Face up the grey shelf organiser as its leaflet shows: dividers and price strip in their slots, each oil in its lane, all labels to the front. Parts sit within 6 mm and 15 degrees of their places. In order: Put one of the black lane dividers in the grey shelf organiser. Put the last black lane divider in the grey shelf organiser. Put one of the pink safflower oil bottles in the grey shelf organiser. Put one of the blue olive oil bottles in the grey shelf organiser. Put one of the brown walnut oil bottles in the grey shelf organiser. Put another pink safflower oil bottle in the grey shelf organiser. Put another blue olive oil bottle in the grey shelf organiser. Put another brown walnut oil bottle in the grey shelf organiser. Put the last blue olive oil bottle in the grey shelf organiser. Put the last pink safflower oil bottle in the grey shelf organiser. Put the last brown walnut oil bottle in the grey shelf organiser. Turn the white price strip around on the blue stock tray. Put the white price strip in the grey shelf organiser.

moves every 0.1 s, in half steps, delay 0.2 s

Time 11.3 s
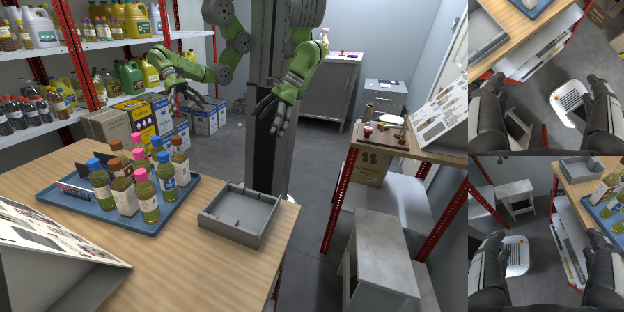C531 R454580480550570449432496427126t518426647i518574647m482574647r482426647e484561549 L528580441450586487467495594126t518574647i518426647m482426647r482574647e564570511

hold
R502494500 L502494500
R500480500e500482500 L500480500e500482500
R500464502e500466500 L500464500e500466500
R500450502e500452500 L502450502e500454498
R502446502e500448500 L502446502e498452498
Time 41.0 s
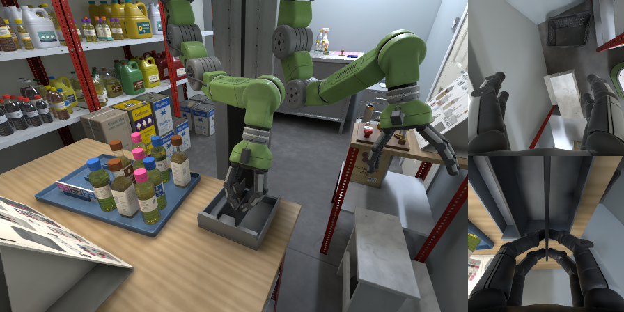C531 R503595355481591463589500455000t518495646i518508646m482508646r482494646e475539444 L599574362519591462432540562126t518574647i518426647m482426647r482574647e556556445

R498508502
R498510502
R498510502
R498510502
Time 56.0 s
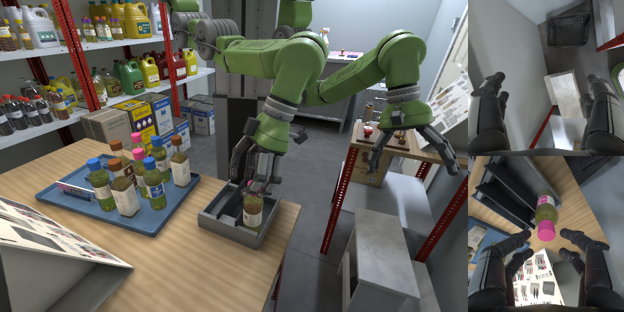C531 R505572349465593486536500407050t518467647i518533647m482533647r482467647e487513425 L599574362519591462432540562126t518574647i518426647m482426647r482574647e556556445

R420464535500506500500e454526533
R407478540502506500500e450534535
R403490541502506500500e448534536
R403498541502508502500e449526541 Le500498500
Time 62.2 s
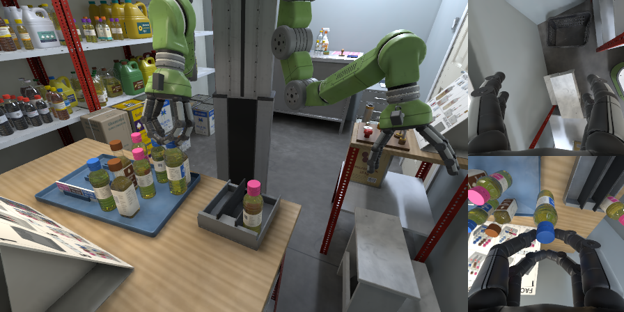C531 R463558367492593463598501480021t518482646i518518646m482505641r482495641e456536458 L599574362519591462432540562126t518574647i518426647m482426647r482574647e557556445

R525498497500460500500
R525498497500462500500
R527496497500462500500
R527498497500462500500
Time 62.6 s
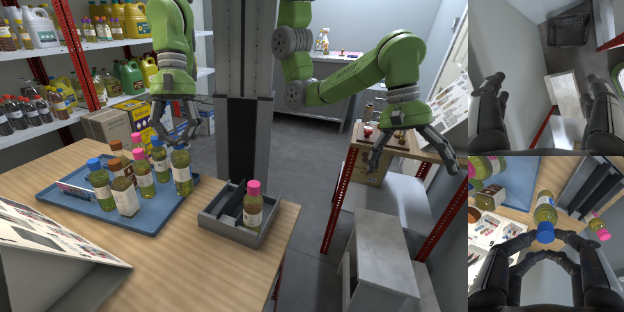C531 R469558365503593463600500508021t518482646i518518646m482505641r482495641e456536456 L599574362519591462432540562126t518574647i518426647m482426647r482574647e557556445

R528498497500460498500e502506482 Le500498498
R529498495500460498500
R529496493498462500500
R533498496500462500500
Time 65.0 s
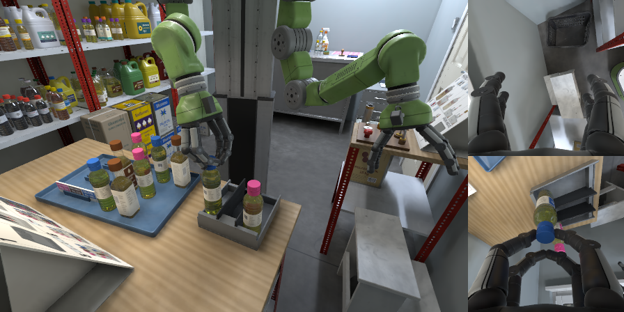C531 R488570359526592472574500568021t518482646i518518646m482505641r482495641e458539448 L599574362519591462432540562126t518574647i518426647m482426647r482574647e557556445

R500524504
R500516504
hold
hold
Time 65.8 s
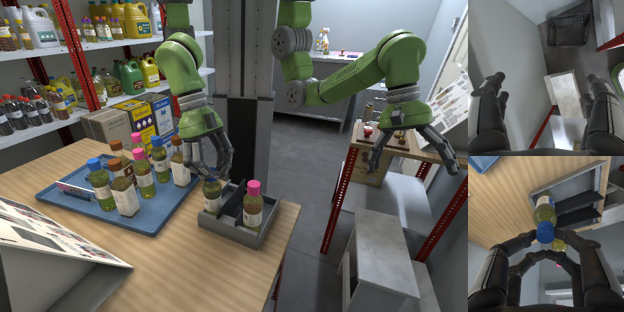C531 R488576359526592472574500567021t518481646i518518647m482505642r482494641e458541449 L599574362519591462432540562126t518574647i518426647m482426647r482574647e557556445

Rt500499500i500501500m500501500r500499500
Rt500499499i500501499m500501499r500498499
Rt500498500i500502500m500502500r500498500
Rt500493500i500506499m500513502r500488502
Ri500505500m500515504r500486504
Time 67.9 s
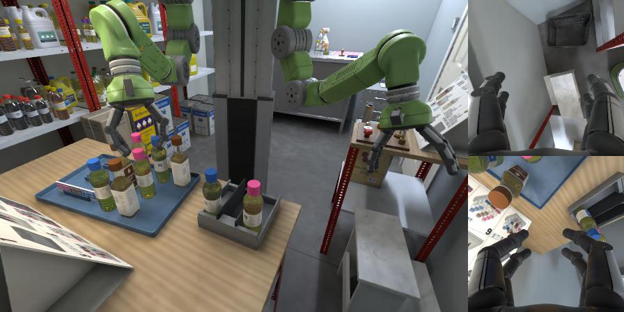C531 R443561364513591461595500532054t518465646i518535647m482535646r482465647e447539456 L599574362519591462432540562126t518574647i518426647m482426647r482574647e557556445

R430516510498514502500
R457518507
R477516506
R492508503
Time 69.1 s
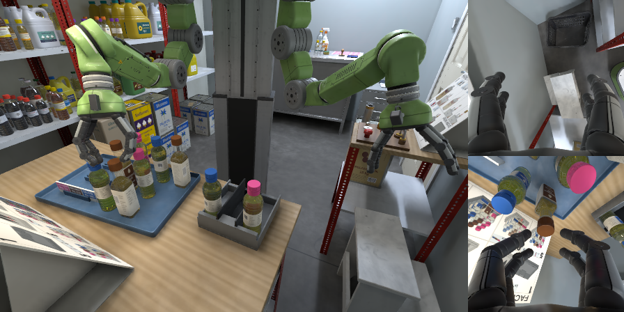C531 R428570366509591459597501523036t518474647i518526647m482527647r482474647e444543460 L599574362519591462432540562126t518574647i518426647m482426647r482574647e557556445

Rt500511500i500488500m500488500r500512500
Rt500507497i500488495m500490496r500510496
Rt500515492i500475487m500482490r500519489
Rt500522488i500465481m500475485r500525484
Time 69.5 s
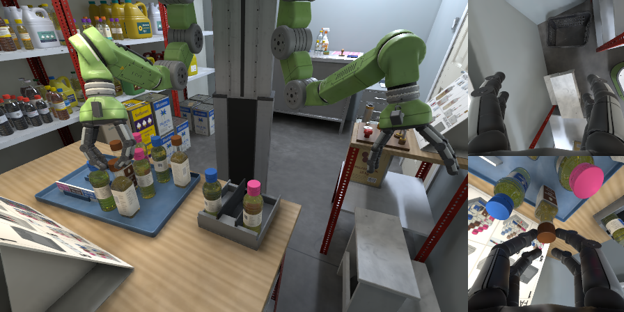C531 R428572366509591459597501523024t518481648i518521648m482513646r482488646e444543460 L599574362519591462432540562126t518574647i518426647m482426647r482574647e557556445

Ri500468483m500481489r500519489
Rt500525488i500466483m500482490r500518490
Rt500525489m500482491
hold
hold
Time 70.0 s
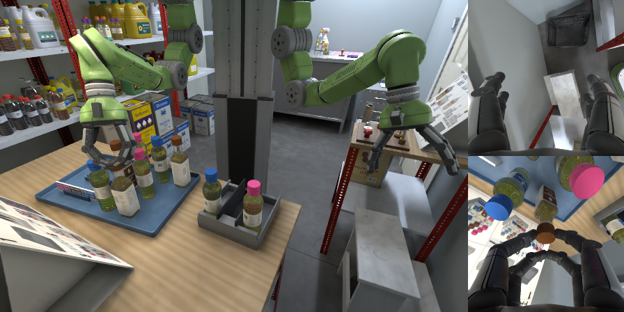C531 R428573366509591459597501523022t518481646i518519646m482506641r482495641e444543460 L599574362519591462432540562126t518574647i518426647m482426647r482574647e557556445

R500484502
R504466502e497496490 Le500498500
R514440504498502500500
R528424505
R551422508500504500500
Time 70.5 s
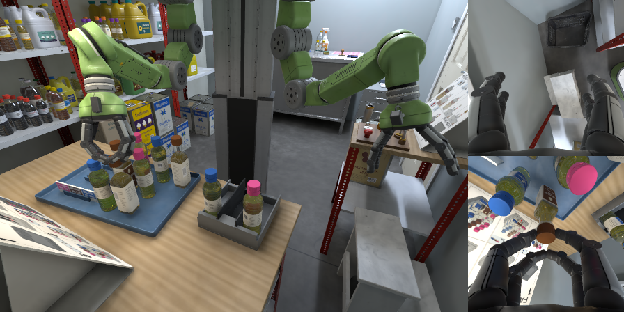C531 R429567366509591458598501522022t518481646i518520646m482505641r482495641e444542459 L599574362519591462432540562126t518574647i518426647m482426647r482574647e556556445

R575430510
R591448516500504498500
R596464521500506498500
R602478525502508498500
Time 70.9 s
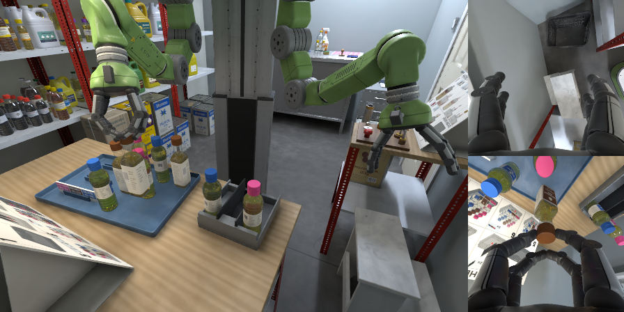C531 R443553368508590458598501519022t518481646i518520646m482505641r482495641e448537459 L599574362519591462432540562126t518574647i518426647m482426647r482574647e556556445

R604486528502506498500
R602494527500506500500
R602498527500506500500
R604498526500506498500
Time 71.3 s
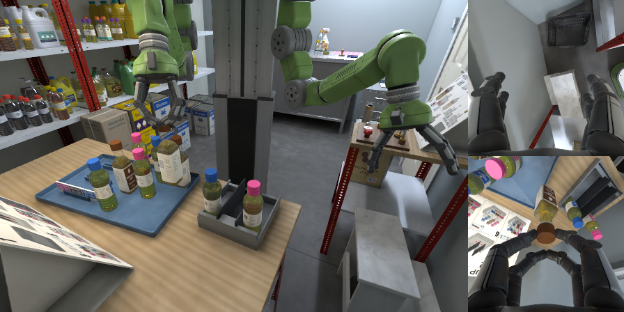C531 R464550373505590458599501514022t518481646i518520646m482505641r482495641e454536463 L599574362519591462432540562126t518574647i518426647m482426647r482574647e556556445

R604498520500506498500e529500495 Le500498500
R602500507500506498500
R600500489500506498500
R587504461500506498500
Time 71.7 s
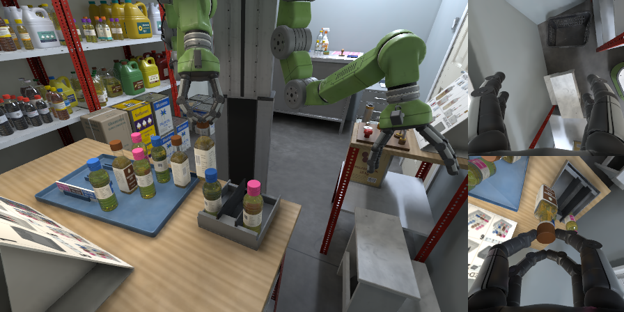C531 R486550376503590457600501509022t518481646i518520646m482505641r482495641e460536463 L599574362519591462432540562126t518574647i518426647m482426647r482574647e556555445

R569506439500504500500
R538508428500502500500
R508510430498502498500
R491514451
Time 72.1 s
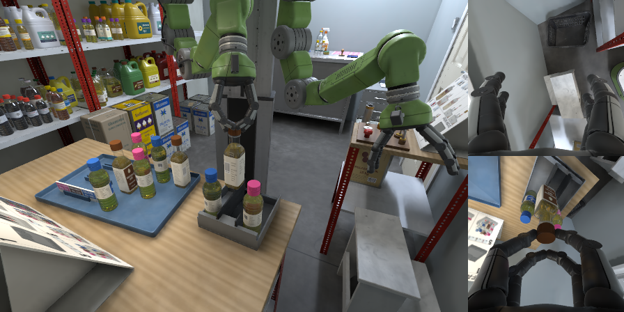C531 R501552365501591458600501505022t518481646i518520646m482505641r482495641e469532451 L599574362519591462432540562126t518574647i518426647m482426647r482574647e556555445

R489514473
R491510491
hold
hold
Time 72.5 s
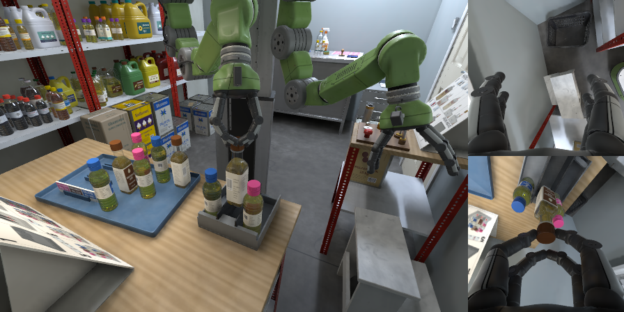C531 R500555357502591458600500505022t518481646i518520646m482505641r482495641e469532447 L599574362519591462432540562126t518574647i518426647m482426647r482574647e556555445

hold
R496502502
R494508501500498498500
R494516501
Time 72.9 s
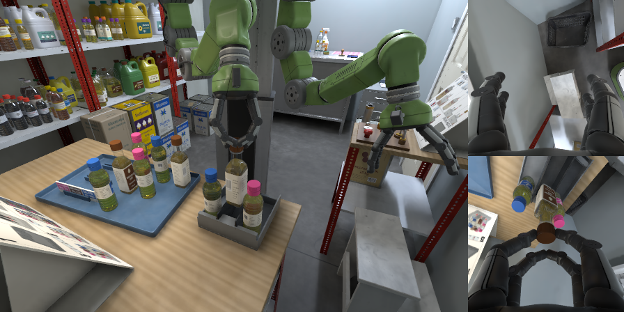C531 R500555357502590457600500505022t518481646i518520646m482505641r482495641e469532447 L599574362519591462432540562126t518574647i518426647m482426647r482574647e556555445

R496520500
R494526497
R494532495
R494536495
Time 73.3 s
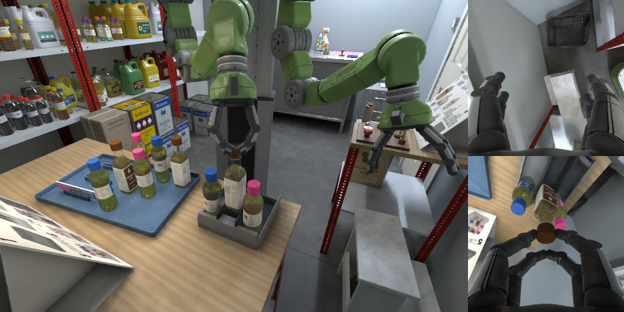C531 R499560356503591458600499506022t518481646i518520646m482505641r482495641e468534447 L599574362519591462432540562126t518574647i518426647m482426647r482574647e556555445

R496536500
R498534502
R498532504
R500524504
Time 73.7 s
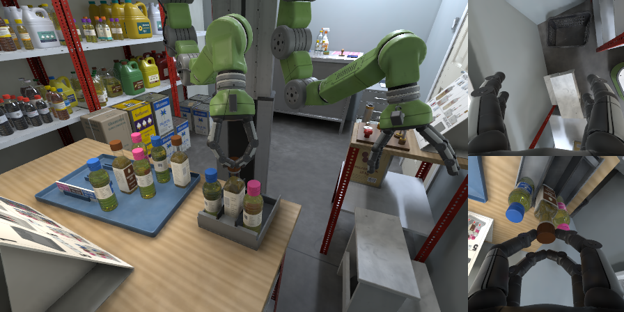C531 R499568355503591458600500505022t518481646i518520646m482505641r482495641e467537449 L599574362519591462432540562126t518574647i518426647m482426647r482574647e556555445

R498516504
R498506504
hold
R500500502
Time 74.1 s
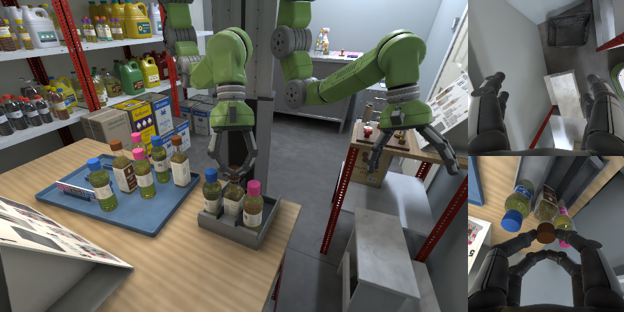C531 R499572355503590458600500505022t518481646i518520646m482505641r482495641e467538450 L599574362519591462432540562126t518574647i518426647m482426647r482574647e556555445

hold
Rt500519493i500473489m500486493r500514493
Rt500506498i500490497m500495498r500505498
R498498502t500499500i500501500m500501500r500499500
Rt500499500m500501500
Rt500498500i500501500m500501500r500499500
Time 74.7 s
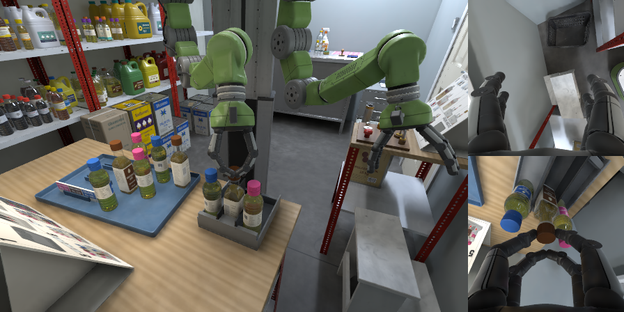C531 R499572355503591458600500505027t518479646i518522647m482507642r482493642e467538449 L599574362519591462432540562126t518574647i518426647m482426647r482574647e556555445

Rt500498500i500501500m500502500r500498500
Rt500494500i500505500m500508501r500492501
Rt500494500i500507500m500514503r500485503
Rt500497500i500505500m500515504r500485504
Rt500499500i500501500m500511503r500488503
R498496504m500507502r500493502
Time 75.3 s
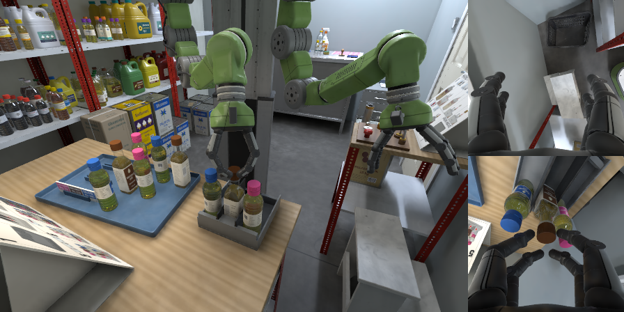C531 R499572355503591458600499505038t518473646i518527647m482517644r482483644e467538449 L599574362519591462432540562126t518574647i518426647m482426647r482574647e556555445

R493490507t500494500i500505500m500510501r500490501
R485480512t500492500i500507499m500510500r500490500
R463474524500502500500i500507500m500508500r500492500
R440476536500506500500
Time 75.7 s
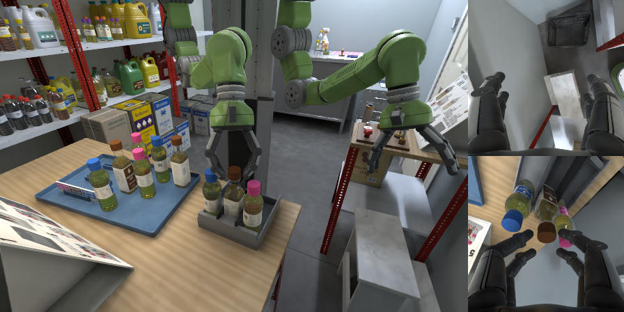C531 R498571356503590457600499506044t518470647i518530647m482529647r482471647e466538450 L599574362519591462432540562126t518574647i518426647m482426647r482574647e556555445

R424482546500508500500
R414488551502510500500
R409492554502512502500
R409496554502516502500e470516551 Le500498498
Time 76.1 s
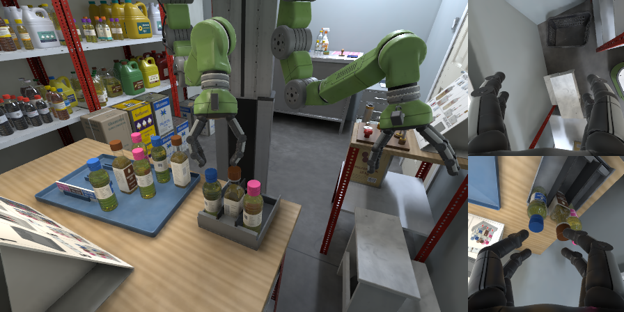C531 R486567363502590457600499502054t518465646i518535647m482534647r482466646e460540459 L599574362519591462432540562126t518574647i518426647m482426647r482574647e556555445

R409498554502516502500
R409500554502516500500
R409502554500516500500
R407502554500516502500
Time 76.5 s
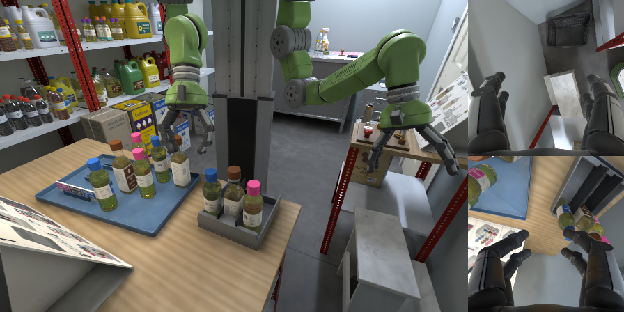C531 R467566374497591458600499491054t518465646i518535647m482534647r482466646e454542470 L599574362519591462432540562126t518574647i518426647m482426647r482574647e556555445

R409506556502516502500
R409512554502514502500
R420518549500512502500
R433522541500508502500
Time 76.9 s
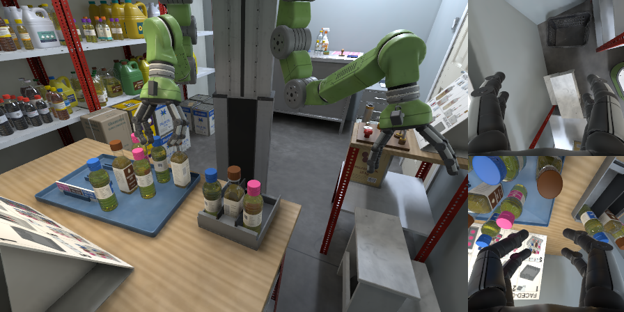C531 R448566385492591458598499481054t518465646i518535647m482534647r482465646e452544482 L599574362519591462432540562126t518574647i518426647m482426647r482574647e556555445

R453524529
R474526517
R489516509500502502500
hold
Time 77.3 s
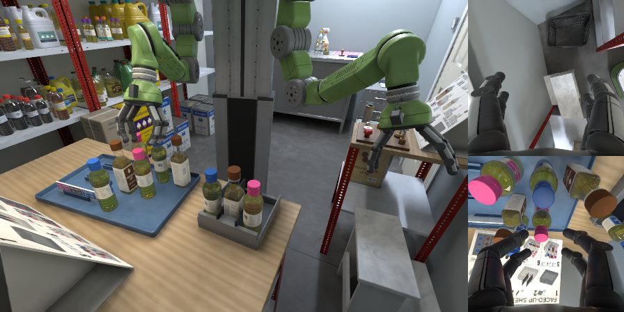C531 R436571392490590459597500476054t518465646i518535647m482534647r482465646e453545488 L599574362519591462432540562126t518574647i518426647m482426647r482574647e556555445

R500500502
hold
R500500502t500502500i500498500m500498500r500501500
R500510502t500505500i500495500m500495500r500505500
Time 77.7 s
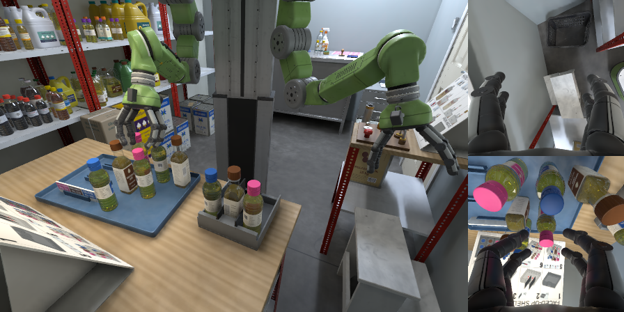C531 R435573393489590459597501476054t518465646i518535647m482534647r482465646e453545489 L599574362519591462432540562126t518574647i518426647m482426647r482574647e556555445

R500524502i500495500
R500532502t500505500i500495500m500495500r500505500
R498532502t500504500i500495500m500496500r500505500
R500522504t500505499i500492498m500492498r500508498
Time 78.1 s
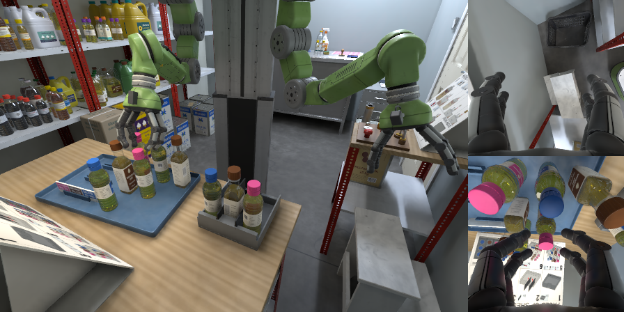C531 R435576392489591459597501476045t518470647i518531647m482530647r482469647e453546490 L599574362519591462432540562126t518574647i518426647m482426647r482574647e556555445

Rt500501500i500498500m500499500r500501500
Rt500504499i500494499m500494499r500506499
R500498502t500500501i500501501m500502501r500498501
Rt500503501i500494501m500494501r500506501
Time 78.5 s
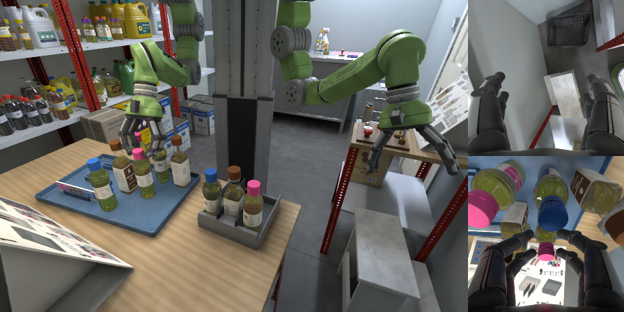C531 R435580393489590459597501476035t518474646i518525646m482525646r482475646e453547491 L599574362519591462432540562126t518574647i518426647m482426647r482574647e556555445

Rt500510501i500493501m500490498r500510498
Ri500492500m500487496r500513496
Ri500493500m500487496r500513496
Rm500487496r500513496
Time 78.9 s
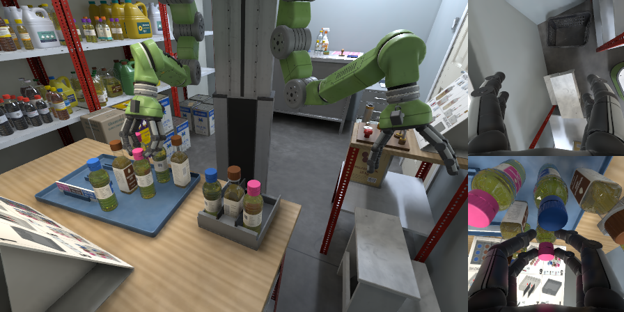C531 R435580392489590459597501476020t518483647i518518647m482520646r482480646e453547491 L599574362519591462432540562126t518574647i518426647m482426647r482574647e556555445

hold
Rm500488495
Rr500512495
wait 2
R500482502
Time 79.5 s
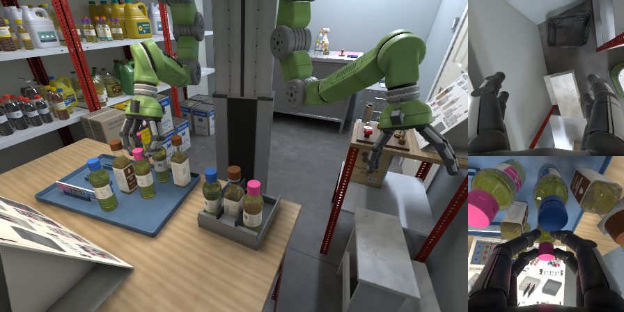C531 R435580392489590459597501476013t518485647i518514647m482519646r482481645e453547491 L599574362519591462432540562126t518574647i518426647m482426647r482574647e556555445

R504464502
R514442500
R529426495
R551422490500502498500e494480467
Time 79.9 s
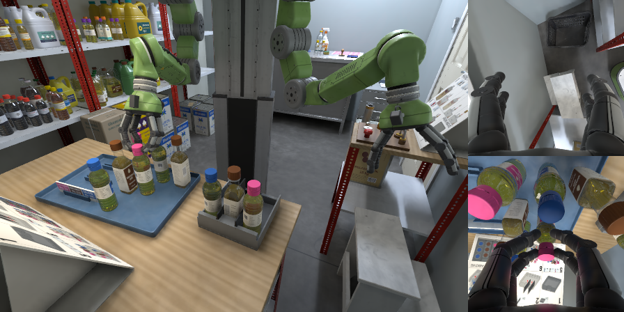C531 R436574392489590459597501476013t518485647i518514647m482519646r482481645e453545489 L599574362519591462432540562126t518574647i518426647m482426647r482574647e556555445

R572432488e496484459
R590448488e500484464
R600464489500500500500e505480470 Le500502498
R606478492500502500500e510484469
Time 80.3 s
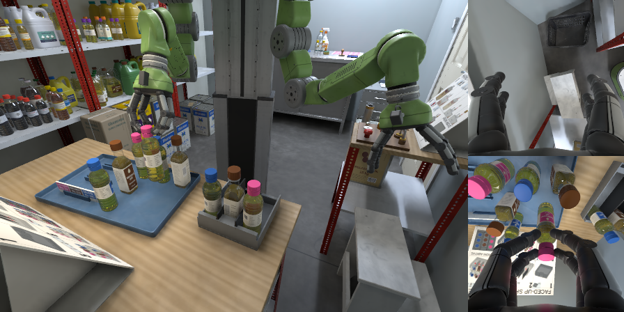C531 R450560390489590459597500475013t518485647i518514647m482519646r482481645e452542482 L599574362519591462432540562126t518574647i518426647m482426647r482574647e556554446

R607488496e514488467
R607492494e520486468 Le500498502
R606496492
R606500488500502498500
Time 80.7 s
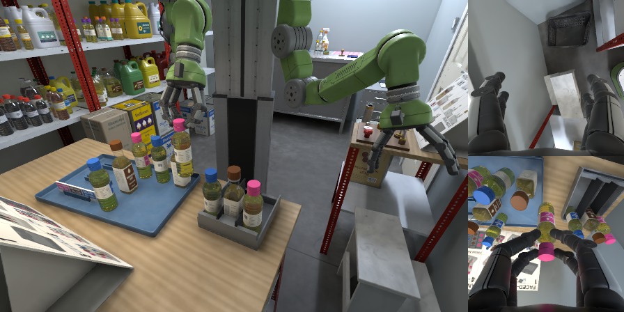C531 R472557388488590459596501473013t518485647i518514647m482519645r482481645e455538476 L599574362519591462432540562126t518574647i518426647m482426647r482574647e556555446

R604500483
R603498475
R600500467498500498500
R593502456
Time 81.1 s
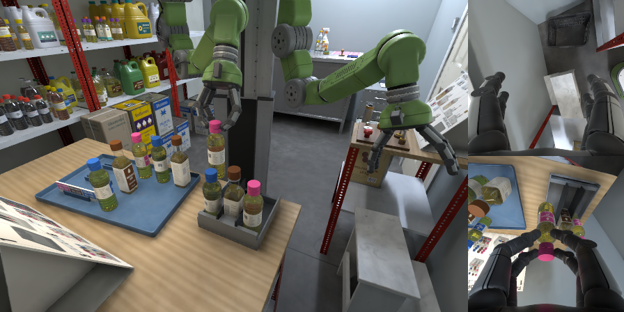C531 R494557384487591460596501472013t518485647i518514647m482519645r482481645e464535466 L599574362519591462432540562126t518574647i518426647m482426647r482574647e556555445

R584504447498500498500
R569508443
R552512445498500498500
R531516459
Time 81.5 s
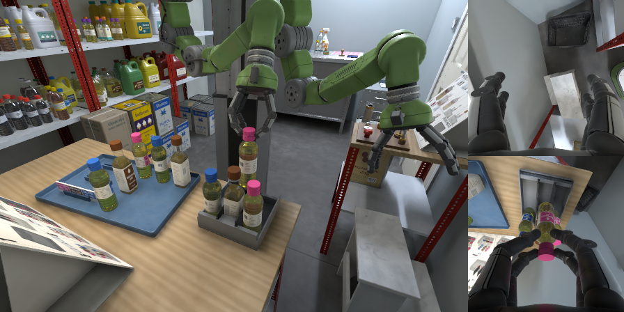C531 R512559373487591460596501471013t518485647i518514647m482519645r482481645e475530454 L599574362519591462432540562126t518574647i518426647m482426647r482574647e556555446

R515516475
R503510490
hold
hold
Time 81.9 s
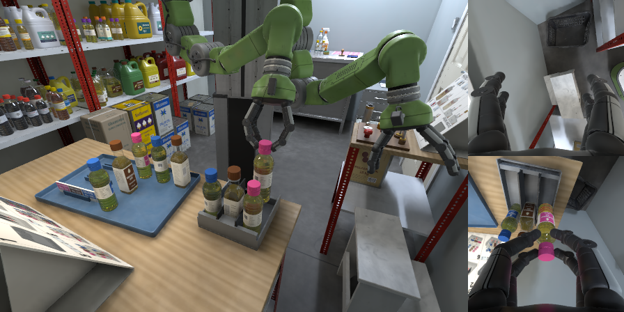C531 R517562367487591460596501471013t518485647i518514647m482519645r482481645e479529449 L599574362519591462432540562126t518574647i518426647m482426647r482574647e556555446

hold
R500504502
R500512502
R498518502
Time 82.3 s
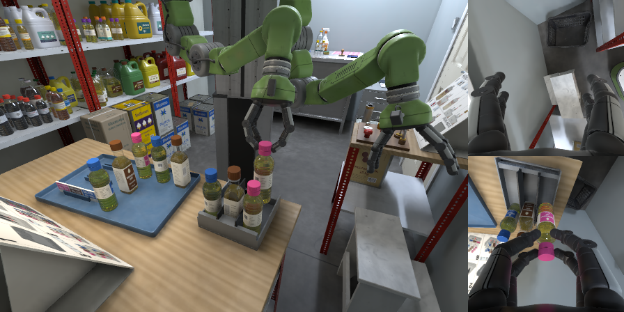C531 R517562366487590459596500471013t518485647i518514647m482519645r482481645e479529450 L599574362519591462432540562126t518574647i518426647m482426647r482574647e556555446

R496522500500500498500
R492528497
R491532495
R492536497500500500500
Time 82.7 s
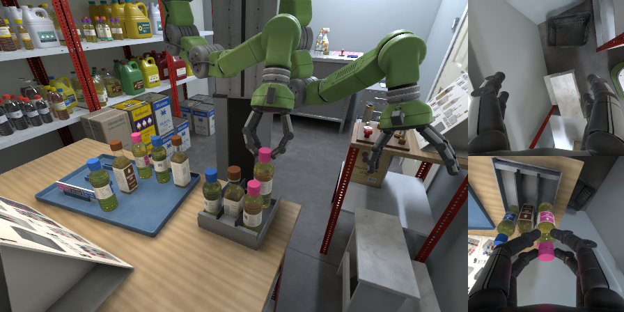C531 R517568366488591460596500471013t518485647i518514647m482519645r482481645e478531450 L599574362519591462432540562126t518574647i518426647m482426647r482574647e556555446

R496536500
R498536502
R498530502e498516502
R498524504e500514500
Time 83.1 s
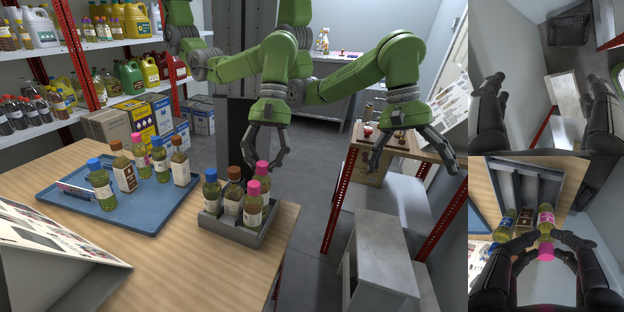C531 R516576365488591460596500471013t518485647i518514647m482519645r482481645e477534450 L599574362519591462432540562126t518574647i518426647m482426647r482574647e556555446

R498514504e500508500
R500506504e500502500
Re502500498
hold
